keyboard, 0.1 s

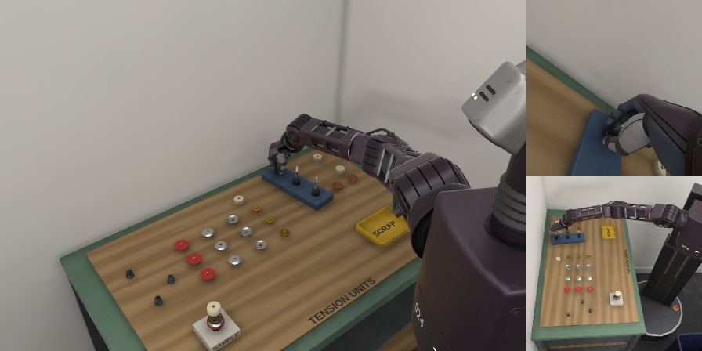R 27 793 1137, 0 100 0, -47 0 88, 14, tips 12 27 104, 21 53 105, 5 53 105, -8 36 47, -18 35 43. Base. Camera 837, -1 58 81, 100 2 0

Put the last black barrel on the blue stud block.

> x2 thumb 0 -4 1 index 0 3 1 middle 0 3 1
